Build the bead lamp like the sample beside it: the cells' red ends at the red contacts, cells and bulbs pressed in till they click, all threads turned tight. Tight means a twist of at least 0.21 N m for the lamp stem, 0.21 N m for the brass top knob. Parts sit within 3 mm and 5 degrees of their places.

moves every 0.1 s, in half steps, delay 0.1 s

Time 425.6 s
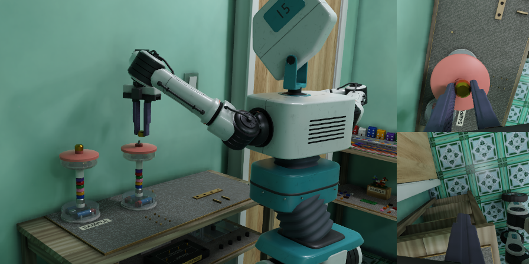C512 R589628712500600500545500411000e662550696 L452584633500600500592500460027e466520559

L494514496
L498518498
L498518500
L500514500
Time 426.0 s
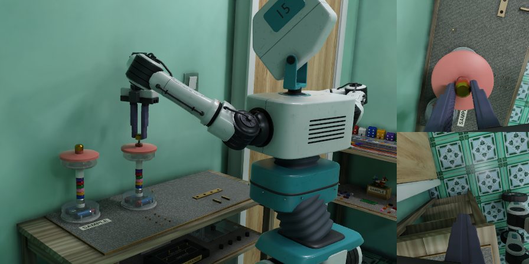C512 R589628712500600500545500411000e662550696 L451587632500600500592500460027e465522558

L500510500
L500508500
hold
hold
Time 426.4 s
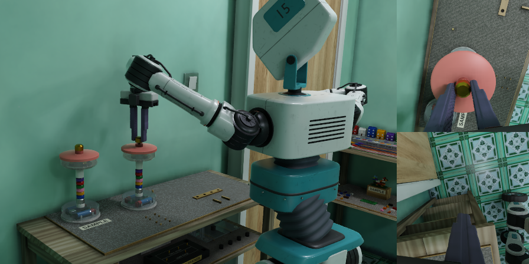C512 R589628712500600500545500411000e662550696 L451589632500600500592500460027e464523558

hold
hold
L500500502500512500500
L500502502500530500500
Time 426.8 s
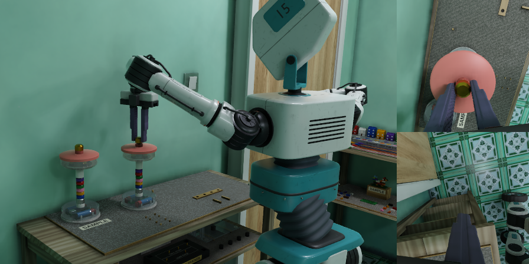C512 R589628712500600500545500411000e662550696 L451590632500600500591500459027e464523558

L500502502500562500500
L500502502500592500500
L500502502500606500500
L500502502500608500500
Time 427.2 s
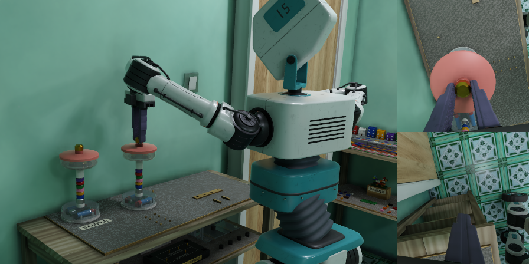C512 R589628712500600500545500411000e662550696 L451590632500600500557500418027e463525558

L500502502500608500500e496510500
L500502500500608500500
L500502502500608500500
L500502502500608500500
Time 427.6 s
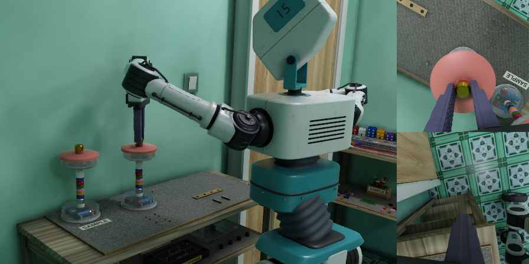C512 R589628712500600500545500411000e662550696 L451590632500600500478500402027e462528558

L500502502502608500500e496508498
L500502500502608500500
L500502502500608502500
L500502502500608502500
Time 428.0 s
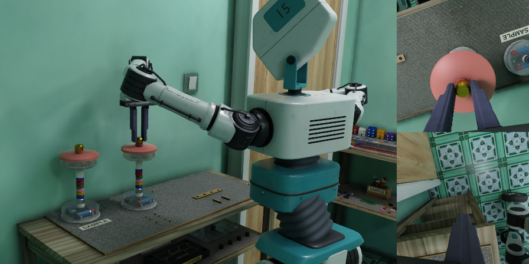C512 R589628712500600500545500411000e662550696 L451590632500600500414500450027e460530558

L500502502500606500500
L500502502500606500500e498506500
L500502502500608500500
L500502502500608500500
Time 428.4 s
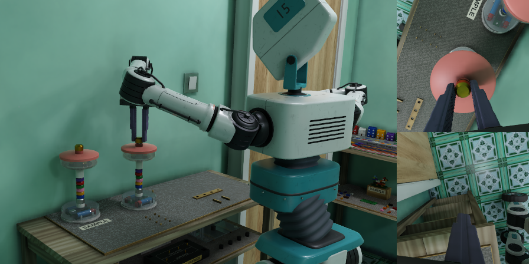C512 R589628712500600500545500411000e662550696 L451590632500600500404500529027e459533558

L500502502502608500500
L500502500502608500500e498506498
L500502502500608500500
L502502502500608500500
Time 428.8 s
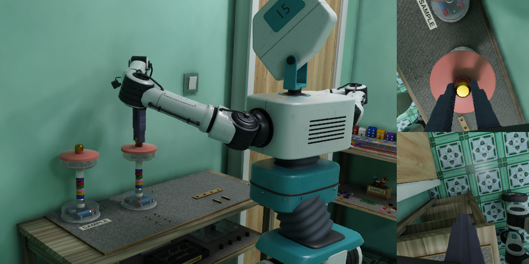C512 R589628712500600500545500411000e662550696 L451590632500600500457500590027e459535558

L500502502500608500500
L500502502500608500500e498506500
L500502502500606500500
L500502502500604500500
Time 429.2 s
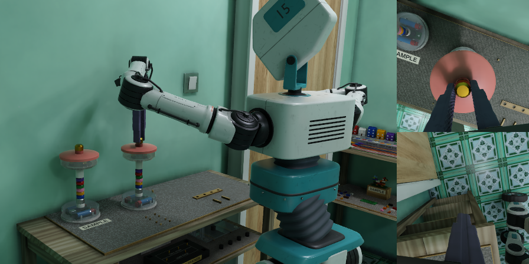C512 R589628712500600500545500411000e662550696 L451590632500600500537500593027e458537559

L500502502500596500500
L500502502500582500510e500502498
L500502502500548500506
L500500502500516500500
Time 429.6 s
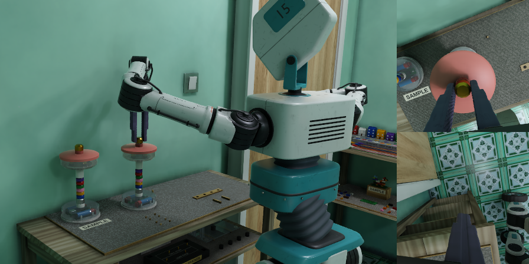C512 R589628712500600500545500411000e662550696 L451590632500600500586500551027e458538559

hold
hold
hold
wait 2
L500500500500464500500
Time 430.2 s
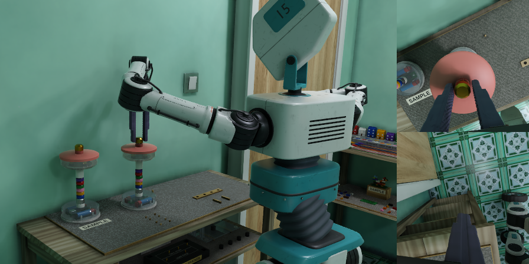C512 R589628712500600500545500411000e662550696 L451590632500600500587500549033e458538559

L500500500500426500500
L500500500500404500500
L500500500500394500500e502492498
L500500500500388500500
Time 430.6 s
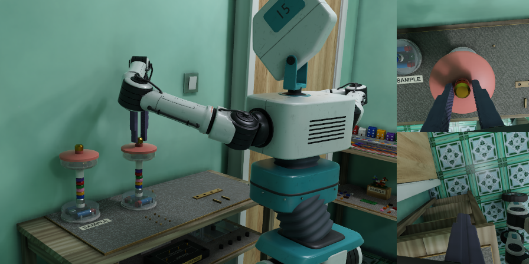C512 R589628712500600500545500411000e662550696 L451590632500600500556500583033e458538559

L502500500502388500500
L502500500502388500500e504488494
L500500498500388500500
L498500500500388500500
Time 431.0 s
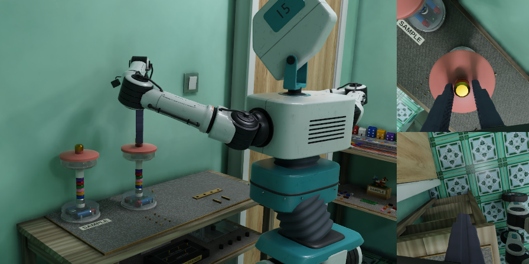C512 R589628712500600500545500411000e662550696 L451590632500600500474500597033e459536558

L500500500500388500500
L500500500500388500500e504488498
L500500500500388500500
L500500500500386500500
